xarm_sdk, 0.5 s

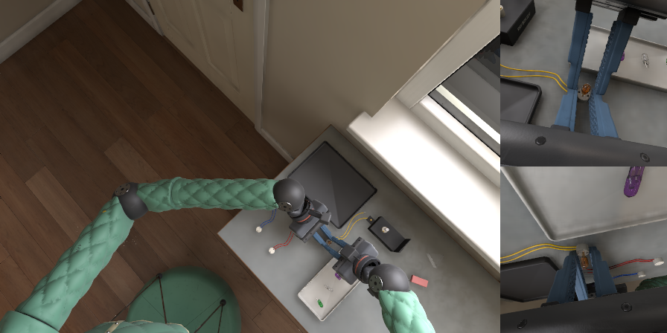R 399 -551 31, 39 42 -82, -73 68 0, 21. L 411 -538 15, -56 -60 -58, -73 68 0, 16. Camera 416 -332 1018, 21 2 -98, 2 -100 -2
right.set_servo_cartesian([399.2, -550.6, 30.5, 179.7, 35.0, -132.9])
right.set_gripper_position(162)
left.set_servo_cartesian([410.7, -538.0, 15.1, 179.9, -54.7, -132.9])
left.set_gripper_position(126)

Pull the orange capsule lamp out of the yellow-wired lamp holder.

right.set_servo_cartesian([398.8, -551.2, 30.2, 180.5, 35.0, -132.4])
right.set_gripper_position(69)
left.set_servo_cartesian([410.6, -538.2, 14.5, 180.0, -54.6, -133.0])
left.set_gripper_position(80)
